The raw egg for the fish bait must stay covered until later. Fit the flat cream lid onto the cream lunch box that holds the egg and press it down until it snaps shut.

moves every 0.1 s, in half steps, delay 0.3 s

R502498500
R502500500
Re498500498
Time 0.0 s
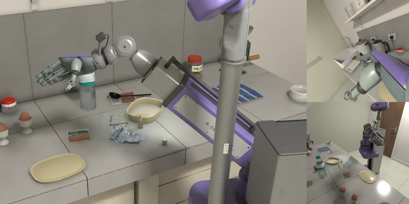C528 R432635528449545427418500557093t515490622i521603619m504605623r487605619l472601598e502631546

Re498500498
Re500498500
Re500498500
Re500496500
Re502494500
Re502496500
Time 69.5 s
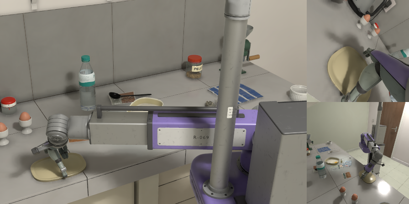C528 R423726554518598504446507584093t518480618i522631599m504632603r492524580l482532589e457673530

R502508500r500500498l502499498
R502514500r500501498l501499498
R500516500r500501498
R500512502r500501498l501500498
R499506504500498500500r500501498
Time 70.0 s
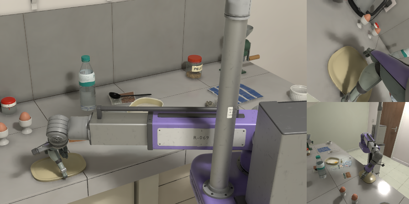C528 R423727554519598504446507584093t518480618i522631599m504632603r492524573l483530585e457674530

R499504504498498498500r500501498l502500498
R500504502496500497500r500501498l502499498
Rt500501500l501499498
R502502502498500500500t500501500l501500498
Rt502501500l501500498
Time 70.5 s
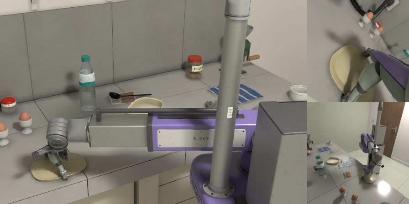C528 R422730555520598503445508583093t518480618i522631599m504632603r492526569l483529583e457676531

Rt502502500l501500498
Rt502502500l501500498
Rt502502500l501500498
Rt502501500l501500498
Rt502500500m500498502l501499497
Rt502499500m500498503
Rt502498500
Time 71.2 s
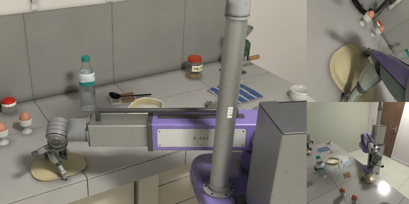C528 R422730555520598502445510583093t519481618i522631598m504632603r492526568l483529579e456676532

Rt502498500m499496503l501500498
Rt502498500m497498503
Rm498493503l501500498
Rt502501500m500493503l501500498
Rt502503500m502494503l501500498
Rl501500498
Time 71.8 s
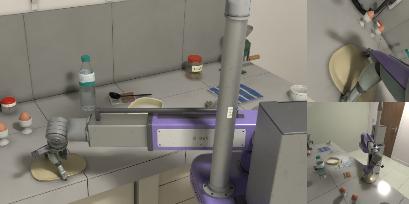C528 R422730555520598502445510583093t520478618i522631599m502630606r492526568l483528577e456676532

Rt502503501l501500498
Rt503503501l501500498
Rm501495503l502500498
Rt502504501l502500498
Rl502500498
R502500500l501500498
R500498500l501500498
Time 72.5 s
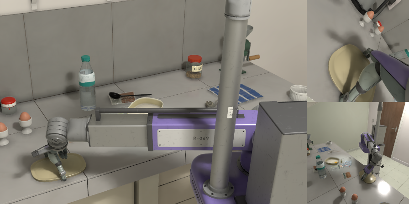C528 R422730555520598502445509583093t523479618i521631599m502628607r492526568l483528574e456676532

Rl501500498
R502496500l502500498
R502494500t500503501l502500498
R502492500t500502501l502500498
R502492500t500501501
R502492500t499500501
R502492500l501500498
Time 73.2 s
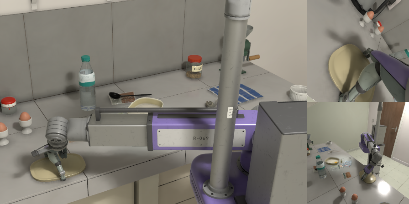C528 R422730555520598502445510583093t525480618i521631599m503628607r492526567l483528572e456676532

hold
hold
hold
R502496502
R502492502
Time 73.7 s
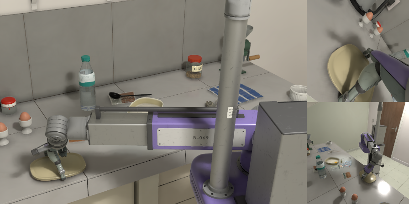C528 R422728555520598502445509583093t525478618i521631599m503627608r492526567l482528571e456675531

R502488500
R502484500
R502482500
R500482500
R500488500
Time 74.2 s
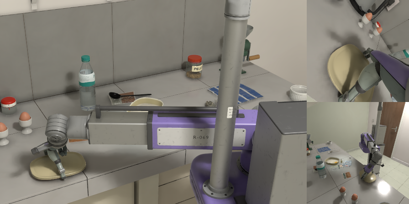C528 R422727555520598502445509583093t525478618i521631599m503627608r492526567l482528571e456674532

hold
hold
R507492507
R512488516500498500500
R519480527500494500500
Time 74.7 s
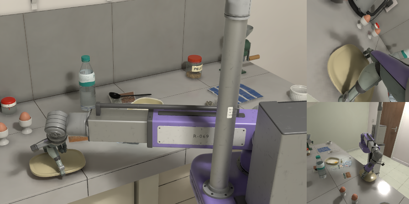C528 R422724555520598502445509583093t525478618i521631599m503627608r492526567l482528571e456671532

R523474536500492500500
R532470547500490500500
R539468556500488500500
R547468567500486500500
R551472572500484500500
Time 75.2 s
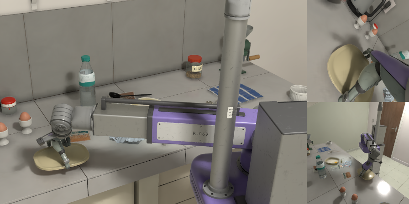C528 R426720560520598503442509581093t525478618i522631599m503627608r492526567l482528571e460668536

R554478576500484498500
R554480578502484500500t496500499l502501498
R554482578502484500500
R554484578500482500500
R554486578500482498500l501500498
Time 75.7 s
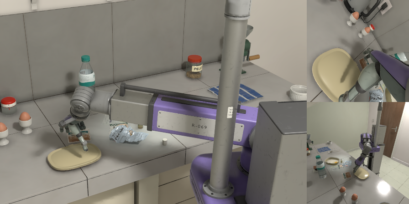C528 R437714577520598505432510573093t524480619i522631599m503623610r492526567l482528571e472663550

R554488578502484498500t501500500l501500497
R554490578502484500500
R556490578502484500500
R556492578500484500500t499500500l502501498
R554496578500484498500
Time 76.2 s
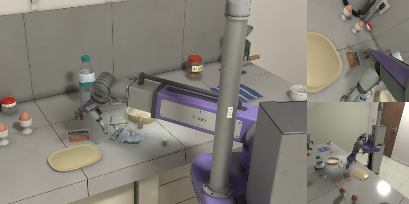C528 R450711597520598509422510562093t521480618i521631599m503623610r492526568l482528568e486660567

R554500578500482498500l502501498
R556502578502482500500l502501498
R556502578502484500500l502500497
R556502578502484500500
R554504578500484498500
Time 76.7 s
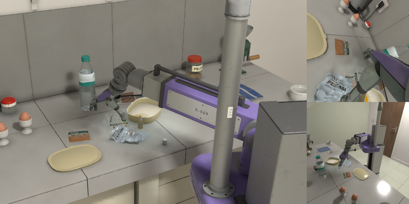C528 R463710617518598511414511549093t520480618i522631599m503623610r493527567l482529567e500659585

R554504578500484498500
R554504578500484500500l501501499
R554504576502482500500
R551506572502484500500
R546508563502486498500
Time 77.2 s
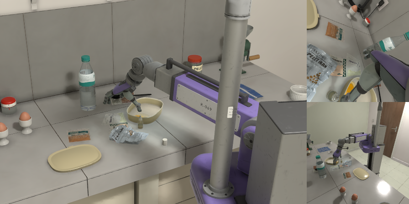C528 R476711636517598514408511537093t520480618i522631599m503623610r493526568l482528565e512660603

R539508554500488498500
R532508543500492500500
R522506529500494500500
R516504518
R509502509
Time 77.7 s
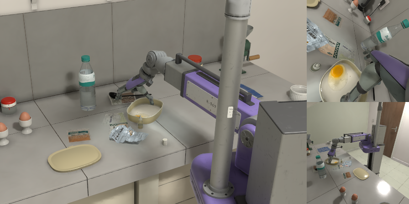C528 R487713653515597517404511524093t520480618i521631599m503623610r492527568l482529564e521662619

hold
R502498500
hold
hold
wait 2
R501498496500498500500
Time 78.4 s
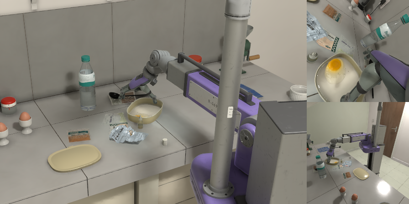C528 R490715656515597517403511523093t520480618i521631599m503623610r492527568l482529564e524663624

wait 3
R495486489500502500500
R489474478500506500500
R481468465500508502500
R479470463500508502500
R485480474
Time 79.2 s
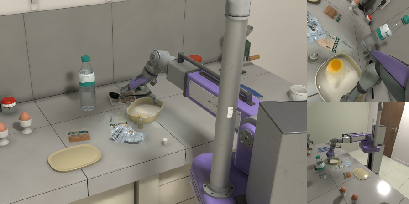C528 R489714656515597517403511522093t520480618i521631599m503623610r492527568l482529564e524663624

R496490487
hold
hold
hold
Rt497495499i500492508m501500501r496521537l495522533
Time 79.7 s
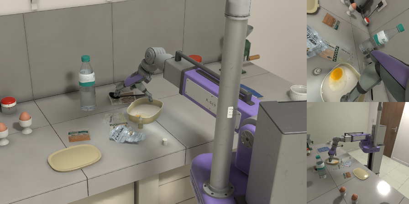C528 R485709649515597516404510527093t520480618i521631599m503623610r492527568l482529564e521658617

Rt495489493i500495505m501504498r495565549l490565536
Rt495486490i500500499m500508494r492598527l487592507
Rt497489490i500505495m500507494r497580500l490573483
Rm500505495r501542487l497533480
Rr503513493l500507492
Rt500499497r502509493l501504494
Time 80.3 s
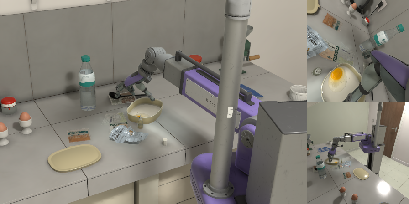C528 R485709649515597516404510527093t516470613i521626603m504627608r486584617l472588602e521658617

Rt500499498
hold
Rt506502506r498495506l497491511
Rt506502506r498490508l498493509
Rt501503506r498485509l499493508
